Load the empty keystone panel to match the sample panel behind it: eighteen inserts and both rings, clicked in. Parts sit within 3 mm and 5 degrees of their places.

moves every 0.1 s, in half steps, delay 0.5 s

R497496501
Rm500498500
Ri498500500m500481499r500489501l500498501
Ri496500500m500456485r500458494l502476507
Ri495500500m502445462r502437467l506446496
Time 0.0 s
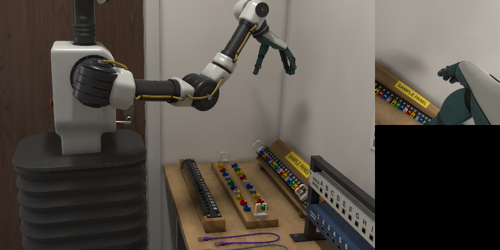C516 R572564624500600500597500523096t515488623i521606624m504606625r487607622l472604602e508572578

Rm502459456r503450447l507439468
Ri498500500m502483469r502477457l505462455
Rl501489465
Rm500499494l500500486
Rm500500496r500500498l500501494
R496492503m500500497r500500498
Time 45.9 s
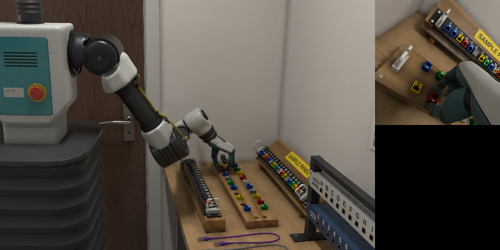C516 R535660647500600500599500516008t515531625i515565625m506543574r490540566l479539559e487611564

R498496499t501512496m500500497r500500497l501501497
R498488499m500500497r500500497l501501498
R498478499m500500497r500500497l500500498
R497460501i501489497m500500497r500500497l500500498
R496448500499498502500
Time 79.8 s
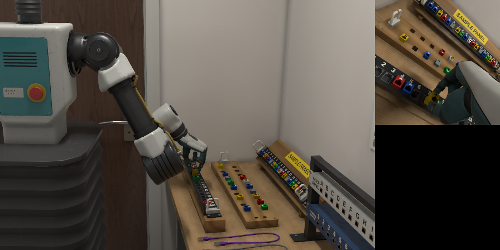C516 R508650621500600500599500516006t515532624i515561625m507545563r490543556l478542551e484612536

R497506501
R497510501
R497520501
R497524501
R497518501
hold
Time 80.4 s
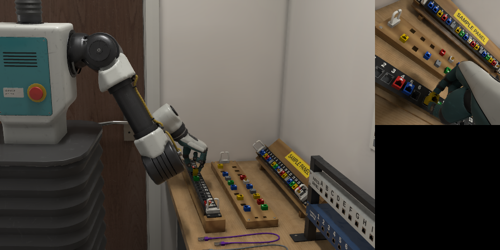C516 R508650621500600500599500516006t515532624i515561625m507545563r490543556l478542551e483612537

R497500501
hold
hold
Rt501506499i501494499
Rt500499500i500499500
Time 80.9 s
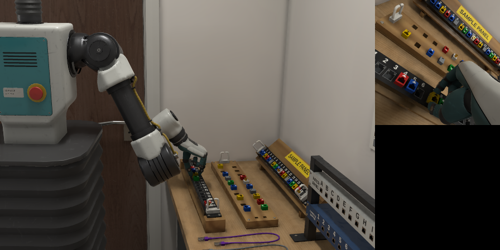C516 R508655621500600500599500516006t515532624i515561625m507545563r490543556l478542551e481614536

Rt500498500i500502500
Rt500496500i500504500
Rt500495500i500506500m500500502r500499502l500499501
Rm500501504r500496503l501497503
Rm500500505r500499505l501498505
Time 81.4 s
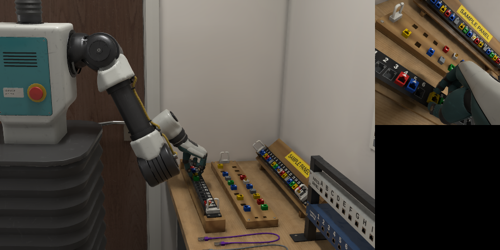C516 R508655621500600500599500516006t515532624i515561625m507545563r490543556l478542551e480614536

Rm500499505r500499504
R499490502m500500504r500501505l500500502
R502474501l500500503
R510470503m499500502r500500503
R524480506m499500502r500500502l500500503
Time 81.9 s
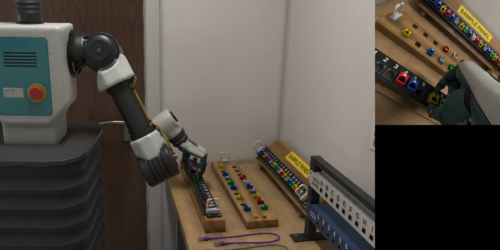C516 R508655621500600500599500516015t515526624i515567626m507545565r490542557l478540552e480614536

R527496508
R518506505m500500502r500499501
R502516501r500499501
R491528500m500499501
R489530499m500499501
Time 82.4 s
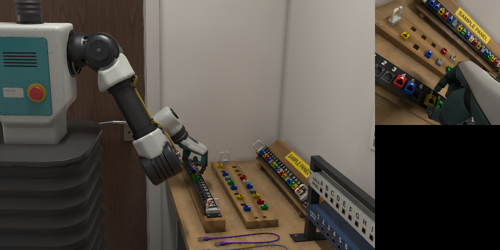C516 R509652621500600500599500516017t514525624i515568626m507545571r490541564l478539557e483612536

hold
Rt502493502
Rt502491503
Rt502489503
R499518497t502488503
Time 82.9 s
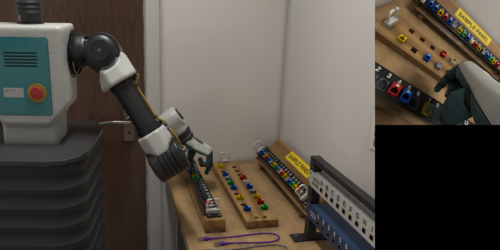C516 R513654622500600500599500516014t514528624i515568626m506544573r490540566l478539559e486611537

R501508498t502487503
R501494498t503487504
R502482501t502486503
R500472504t502488502
R508470523504500500500t501490501
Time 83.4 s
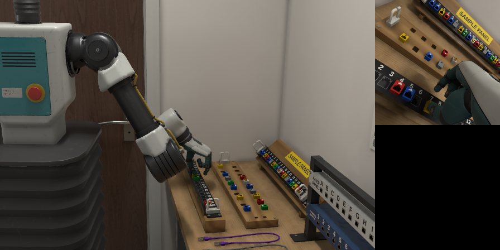C516 R512654622500600501599500516010t514531623i515568626m506544574r490540566l478539559e486611537

R521474544507500499500t500499500
R538484567509500500500t499506499
R547492581511500501500t498508499
R550496587511500501500t499506499
R550498587511500501500
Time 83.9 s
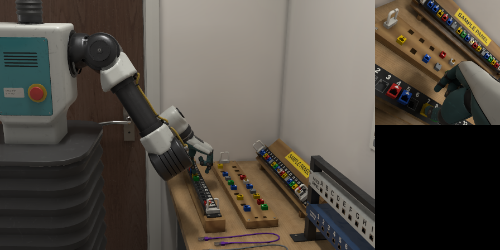C516 R513652622500600500599500516021t516521626i515568626m506544574r490540566l478539559e489609537

R548500586513500501500
R546504585513500501500
R537520569512500500500
R529536550509500500500
R515548527
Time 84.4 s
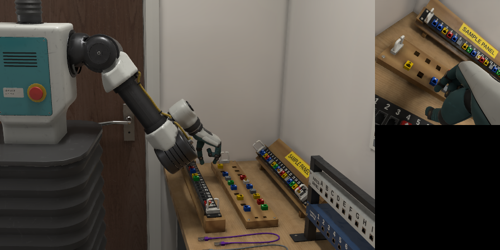C516 R522649637499600507599500516017t515524625i515568626m506544574r490540566l478539559e492609549

R506544510
R498532499
R497520498
R497508498
hold
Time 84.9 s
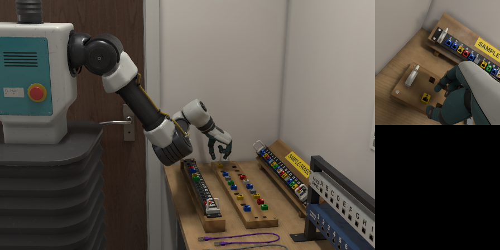C516 R533653655497599516599500516016t515525625i515568626m506544574r490540566l478539559e488610565

hold
hold
hold
hold
R497496496
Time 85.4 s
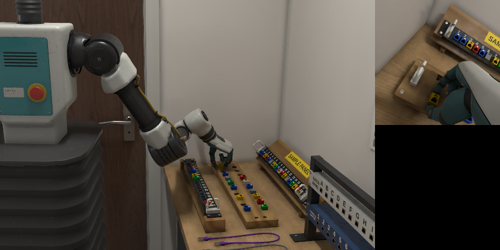C516 R534660657497599517599500516016t515525625i515568626m506544574r490540566l478539559e485612567

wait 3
Rt500506500i500494500
hold
Rt500506500i500494500
Rt499506500i500494500
Rt499506500i500494500
Rt500505498i501495498
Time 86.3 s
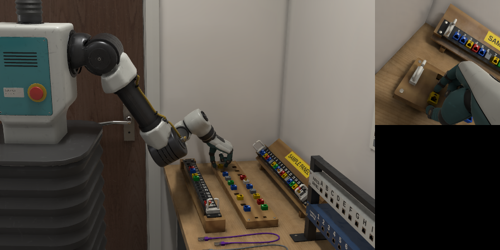C516 R534660656497599517599500515016t515525625i515568626m506544574r490540566l478539559e485612567

Rt501509497i502491497m500500498r500500498l501500498
Rt501512495i502488495m500500497r500500497
Rm500500497l501501497
R497490501t501513496i501487496m500500497r500500497
R497478501m500500497r500500497l501500498
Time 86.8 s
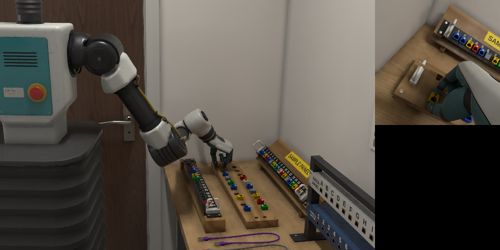C516 R534660656497599517599500515006t515531626i515562627m506544574r490540566l478539559e485612567

R498460499m500500497r500500497l500500498
R497444498
R486434492m500500497r500500497l500500498
R468434487
R439450473t502513497m500500497r500501497l500501498
